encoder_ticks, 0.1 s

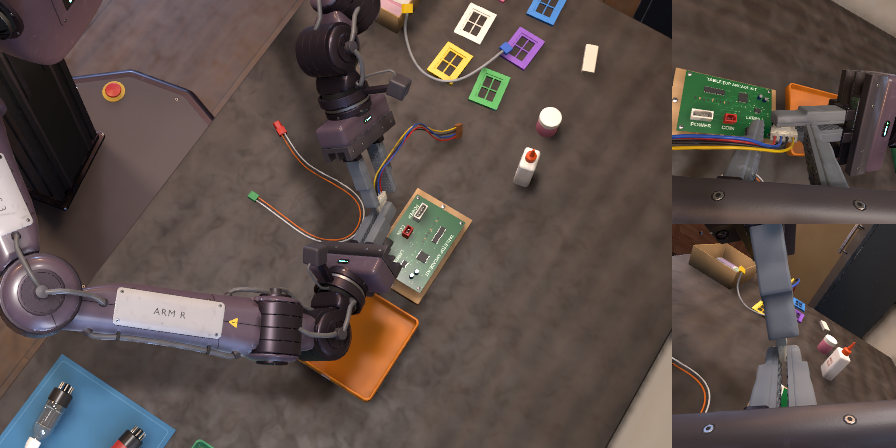R joints 66 45 -85 67 -24 59 -167, 601 -109 126, 7 98 -18, 83 5 56, 5. L joints 37 8 -35 95 -54 -54 -85, 586 -92 149, 56 -51 -65, -26 -86 45, 34. Torso joints 677. Camera 738 -666 1561, -12 34 -93, 93 37 1
2796,2565,1085,2810,1772,2716,148,5,2466,2138,1646,3126,1439,1433,1081,34,677

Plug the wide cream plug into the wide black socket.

2858,2554,989,2797,1838,2744,122,0,2470,2129,1658,3117,1407,1432,1095,34,676
